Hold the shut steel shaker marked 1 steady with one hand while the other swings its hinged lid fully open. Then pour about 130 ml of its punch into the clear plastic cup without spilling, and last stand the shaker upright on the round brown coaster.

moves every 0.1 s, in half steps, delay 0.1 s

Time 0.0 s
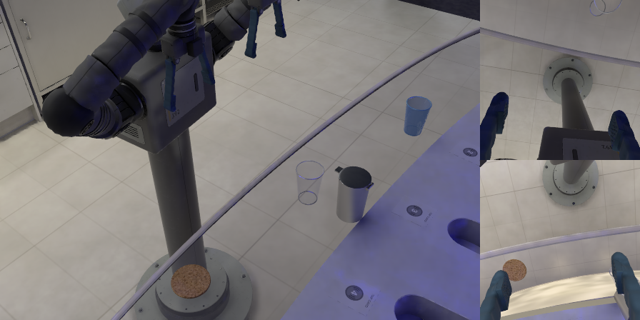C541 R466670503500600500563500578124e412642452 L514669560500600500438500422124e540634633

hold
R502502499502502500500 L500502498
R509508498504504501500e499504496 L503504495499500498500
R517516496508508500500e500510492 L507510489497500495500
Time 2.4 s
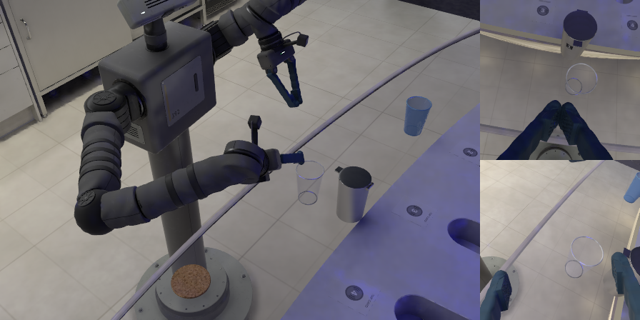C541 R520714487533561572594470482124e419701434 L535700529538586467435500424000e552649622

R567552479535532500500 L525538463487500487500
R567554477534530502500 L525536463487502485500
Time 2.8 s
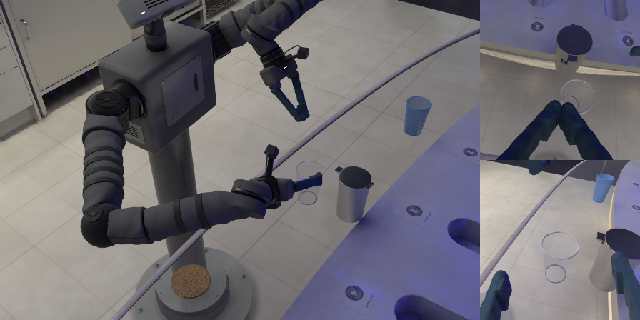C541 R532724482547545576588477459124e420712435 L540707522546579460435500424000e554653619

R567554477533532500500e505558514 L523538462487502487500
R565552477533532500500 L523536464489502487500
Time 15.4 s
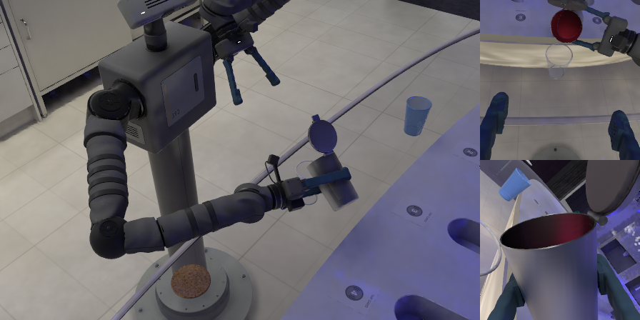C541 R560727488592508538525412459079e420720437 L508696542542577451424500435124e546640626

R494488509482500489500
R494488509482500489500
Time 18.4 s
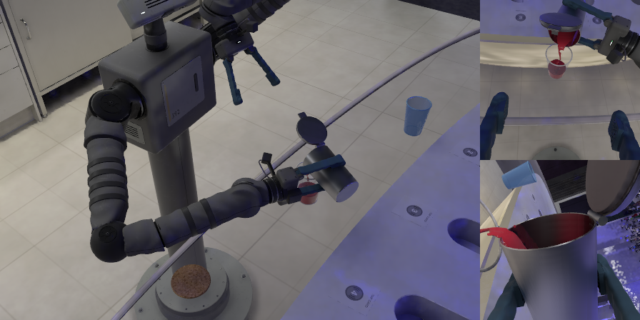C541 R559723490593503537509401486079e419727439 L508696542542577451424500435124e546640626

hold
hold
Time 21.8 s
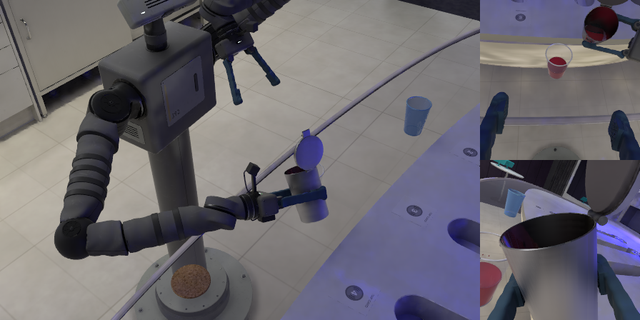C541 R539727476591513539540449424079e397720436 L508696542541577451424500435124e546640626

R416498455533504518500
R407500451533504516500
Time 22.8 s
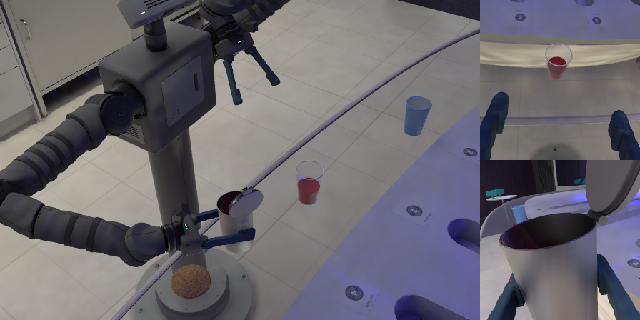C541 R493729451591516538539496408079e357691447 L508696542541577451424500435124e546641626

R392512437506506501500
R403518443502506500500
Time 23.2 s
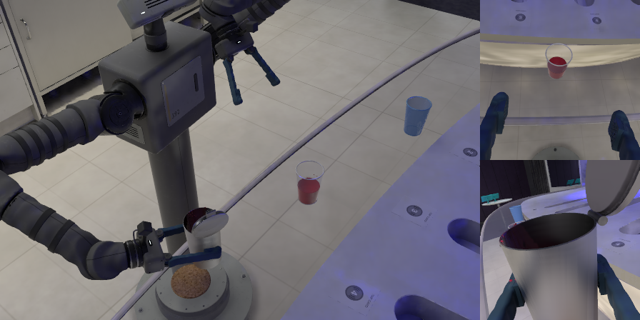C541 R474732441592516535536499407079e352678453 L508696542542577451424500435124e546640626

R453528474500502500500
R471524485
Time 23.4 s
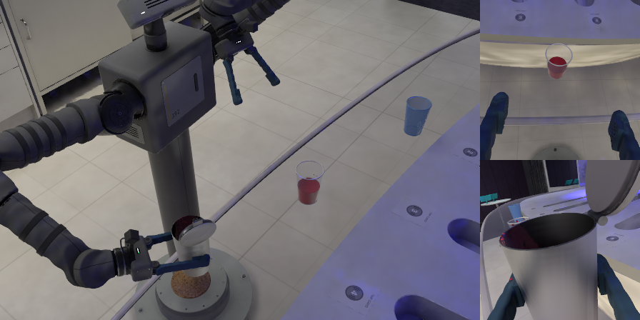C541 R470734439592516535535499406079e351677454 L508696542542577451424500435124e546640626

R486520490
R495512497
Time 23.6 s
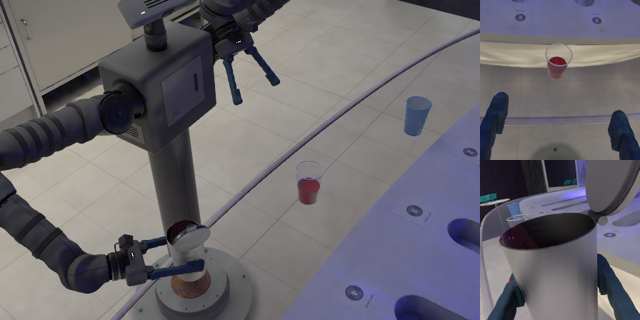C541 R468736437593515534535499406079e351678454 L508696542542577451424500435124e546640626

hold
hold
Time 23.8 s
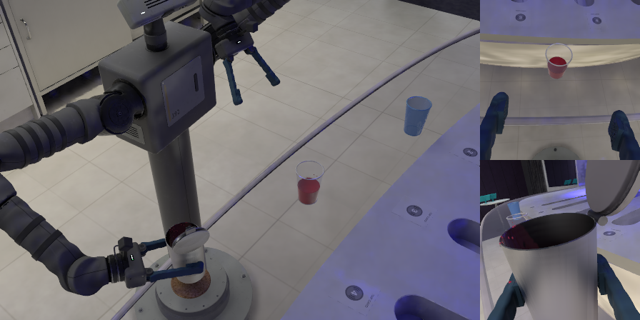C541 R468737437593515534535499406079e351678454 L508696542542577451424500435124e546640626

hold
R500506500
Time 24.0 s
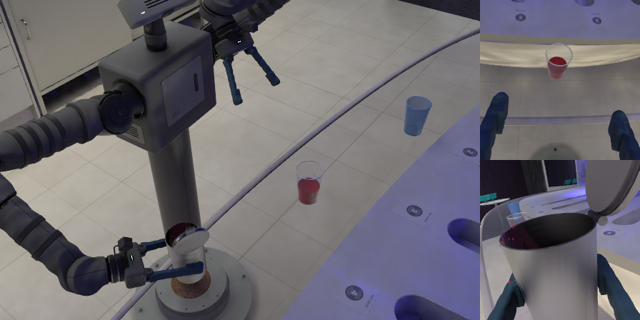C541 R468737437593516534535499406079e351678454 L508696542542577451424500435124e546640626

R500516500500500502500
R500528500
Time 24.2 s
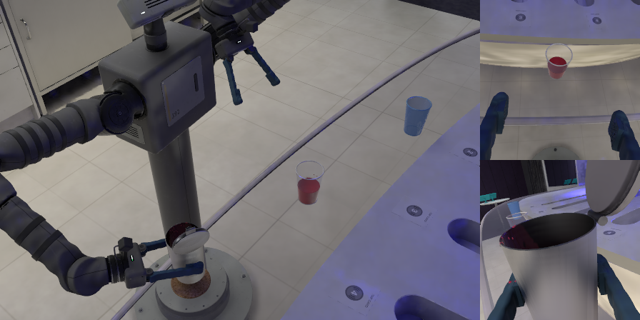C541 R468738437593516534535499406079e351679453 L508696542542577451424500435124e546640626

R500536500501500502500
R500536502
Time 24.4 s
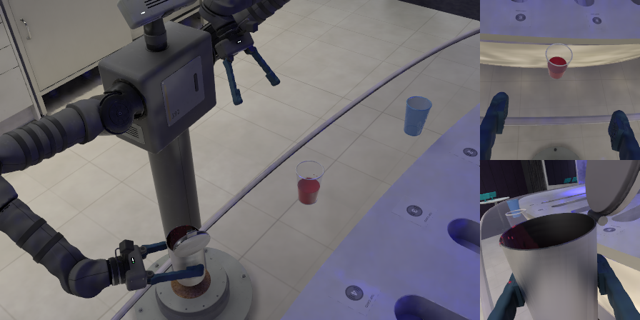C541 R468741437592516534535500406079e352681453 L508696542542577451424500435124e546640626

R500530502
R500520502
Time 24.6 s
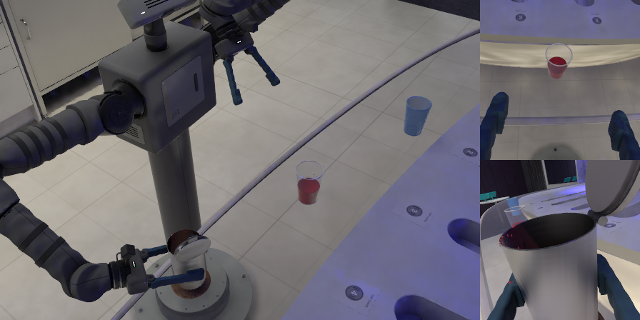C541 R468744438592516535535500406079e352683452 L508696542542577451424500435124e546640626

R500512500500500500540
R500506500500500500540
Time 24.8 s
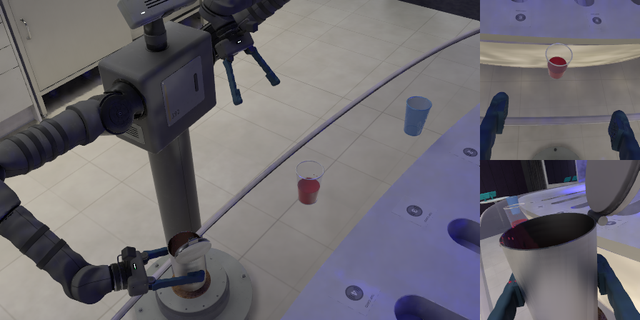C541 R468746438592516534535500406079e352683451 L508696542542577451424500435124e546640626

R500502500500500500540
R500502500500500500540
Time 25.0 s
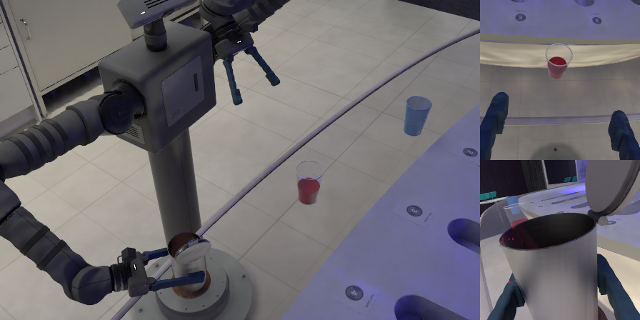C541 R468746438592516534535500406088e352684451 L508696542542577451424500435124e546640626

R500502500500500500536
hold
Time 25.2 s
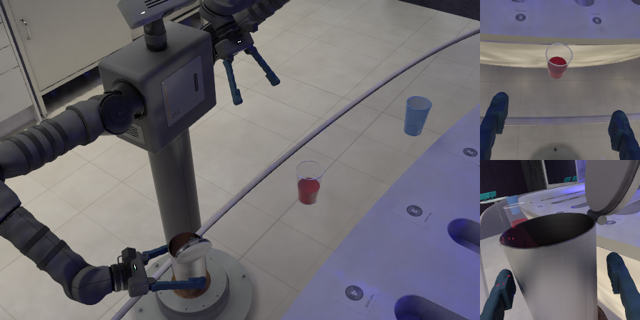C541 R468746438592516535535500406119e352684451 L508696542542577451424500435124e546640626

R500500500
hold
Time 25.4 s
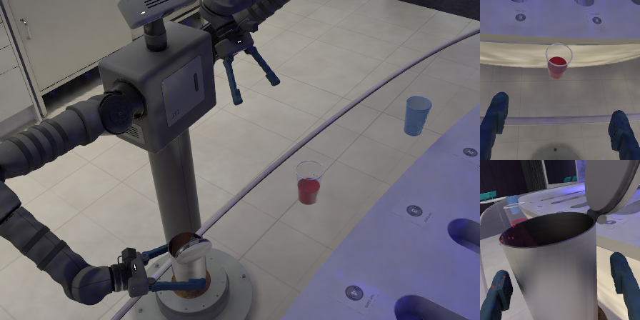C541 R468746438592516534535500406124e352684451 L508696542542577451424500435124e546640626

hold
hold
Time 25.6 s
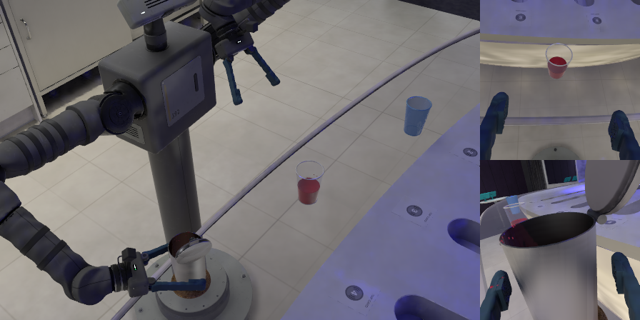C541 R468746438592516534535500406124e352684451 L508696542542577451424500435124e546640626

R491498496
R478496490
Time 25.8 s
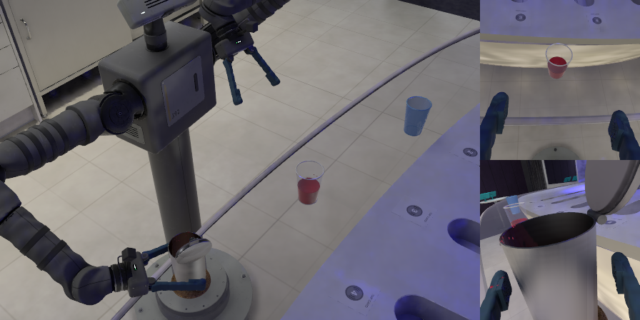C541 R467746438592516535535500406124e352683451 L508696542542577451424500435124e546640626

R457492481
R440486475
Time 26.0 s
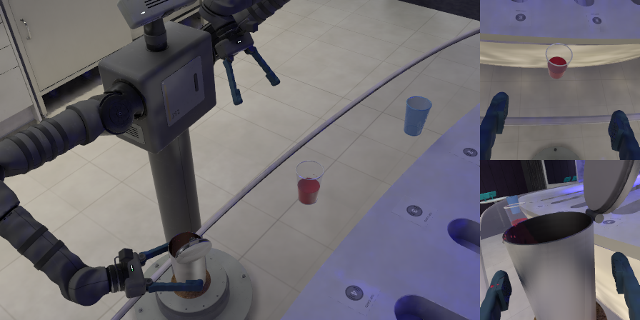C541 R464745436592516534535500406124e352682452 L508696542542577451424500435124e546640626

R423478471
R413470467
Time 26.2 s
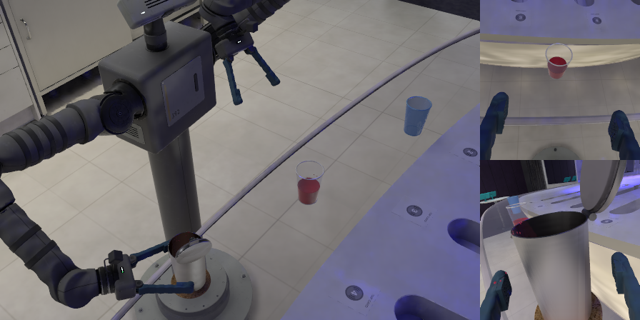C541 R457744434592517534535500406124e350678454 L508696542542577451424500435124e546640626

R419462470
R430458473
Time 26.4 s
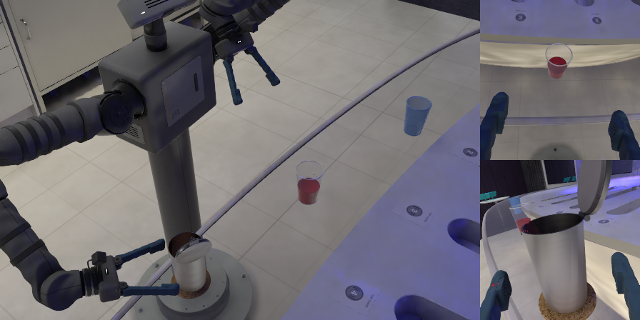C541 R449740431593517534534500406124e349674457 L508696542542577451424500435124e546640626

R451460482
R468468488
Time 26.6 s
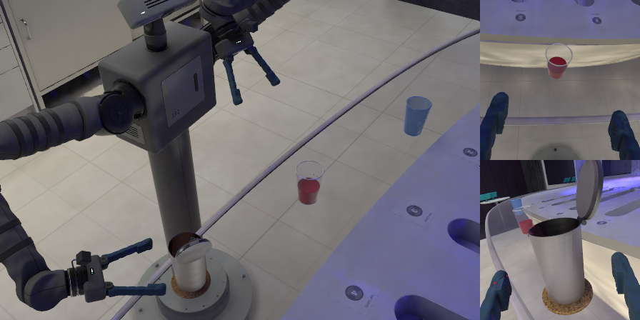C541 R444736429593517534535500406124e348671459 L508696542542577451424500435124e546640626

R485480494
R495490497
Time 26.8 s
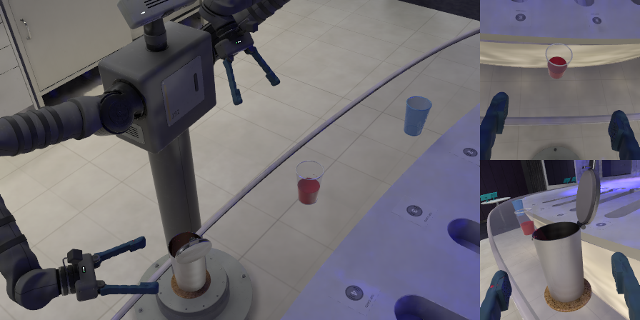C541 R442734428592517534535500406124e348669460 L508696542542577451424500435124e546640626

hold
hold
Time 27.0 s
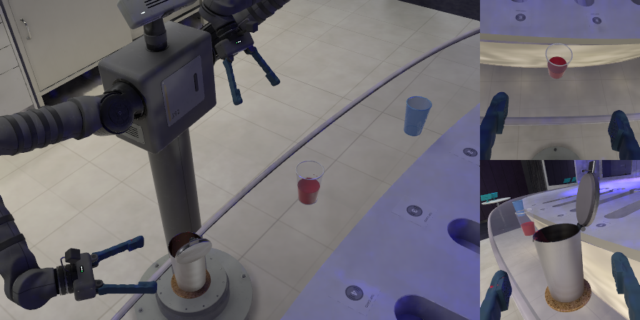C541 R442734428592516534535500406124e347669460 L508696542542577451424500435124e546640626

hold
hold
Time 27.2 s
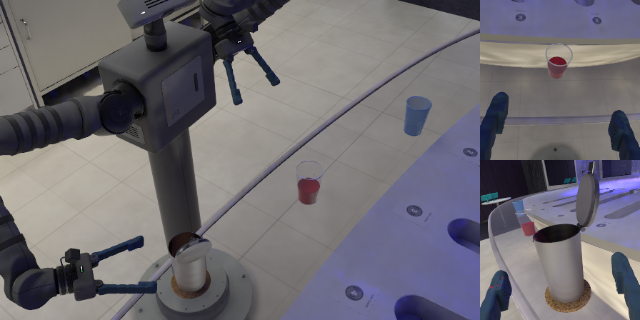C541 R442734428592516534535500406124e348669460 L508696542542577451424500435124e546640626

hold
hold
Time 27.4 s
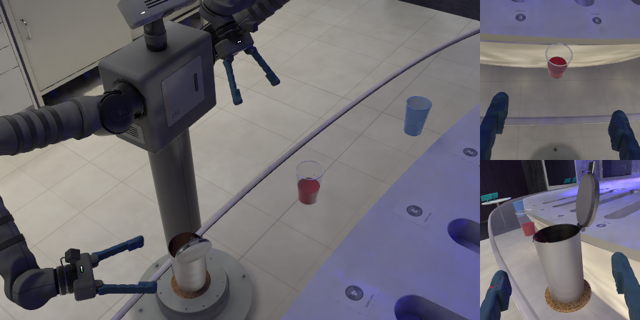C541 R442734428592516534535500406124e347669460 L508696542542577451424500435124e546640626

hold
hold
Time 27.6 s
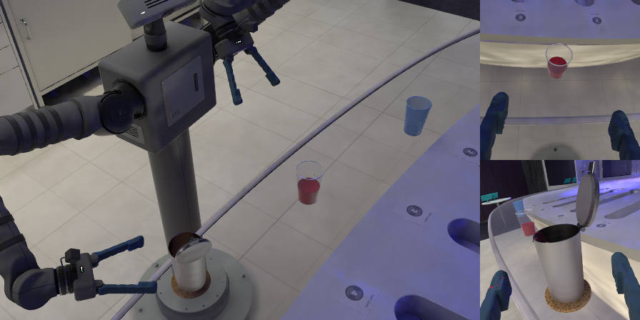C541 R442734428592516534535500406124e348669460 L508696542542577451424500435124e546640626

hold
hold
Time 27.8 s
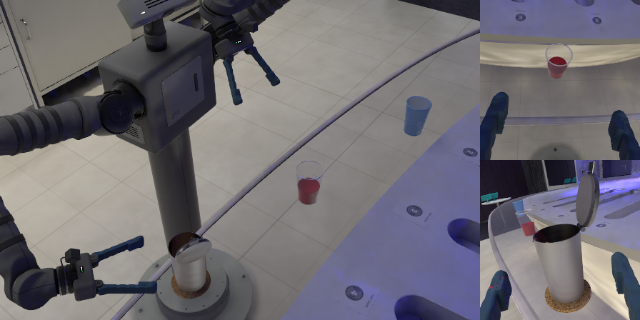C541 R442734428592516534535500406124e348669460 L508696542542577451424500435124e546640626

hold
hold
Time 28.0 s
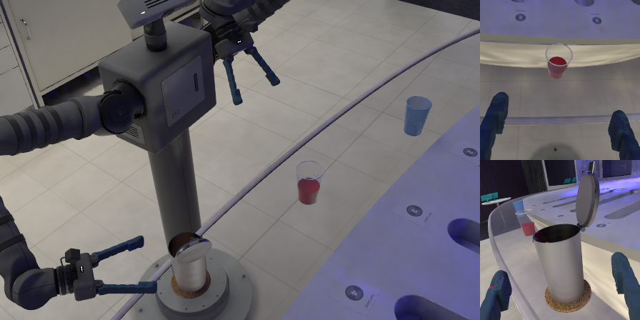C541 R442734428592516534535500406124e348669460 L508696542542577451424500435124e546640626

hold
hold
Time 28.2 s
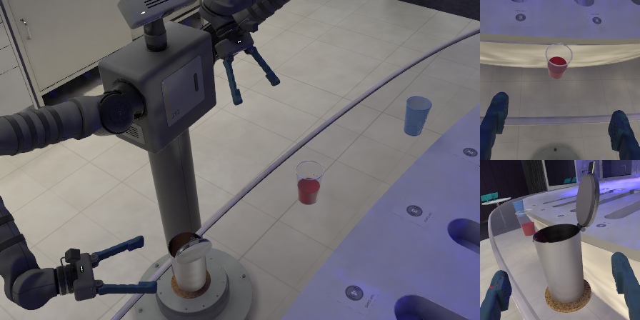C541 R442734428592516534535500406124e348669460 L508696542542577451424500435124e546640626

hold
hold
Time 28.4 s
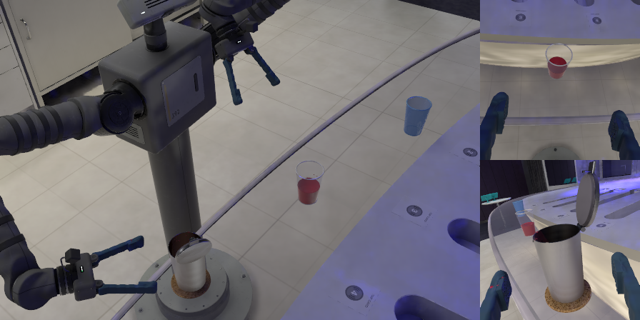C541 R442734428592516534535500406124e348669460 L508696542542577451424500435124e546640626

done
